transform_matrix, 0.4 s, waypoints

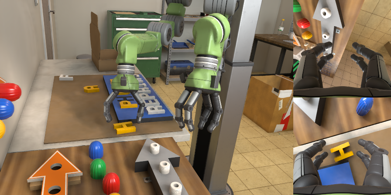R 457 338 878, 9 38 -92, 97 -25 0, 82, tips 18 -49 147, 18 49 147, -18 49 146, -18 -49 146. L 305 560 962, 18 31 -93, -95 -20 -25, 50, tips 18 33 147, 18 -33 147, -18 -33 147, -18 33 146. Base. Camera 610 1105 1292, -26 -88 -39, -96 26 6
right matrix: 0.227 0.969 0.093 0.457 0.894 -0.245 0.376 0.338 0.387 -0.003 -0.922 0.878; gripper: 0.082; thumb: 0.018 -0.049 0.147; index: 0.018 0.049 0.147; middle: -0.018 0.049 0.146; ring: -0.018 -0.049 0.146
left matrix: 0.269 -0.946 0.180 0.305 -0.928 -0.205 0.312 0.560 -0.258 -0.251 -0.933 0.962; gripper: 0.050; thumb: 0.018 0.033 0.147; index: 0.018 -0.033 0.147; middle: -0.018 -0.033 0.147; ring: -0.018 0.033 0.146
base: 0.000 0.000 0.000

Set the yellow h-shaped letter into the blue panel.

right matrix: 0.212 0.974 0.085 0.456 0.894 -0.228 0.385 0.338 0.394 -0.005 -0.919 0.852; gripper: 0.078; thumb: 0.018 -0.045 0.147; index: 0.018 0.047 0.147; middle: -0.018 0.046 0.146; ring: -0.018 -0.046 0.146
left matrix: 0.269 -0.946 0.180 0.305 -0.928 -0.205 0.312 0.561 -0.259 -0.251 -0.933 0.962; gripper: 0.051; index: 0.018 -0.034 0.147; ring: -0.018 0.033 0.147
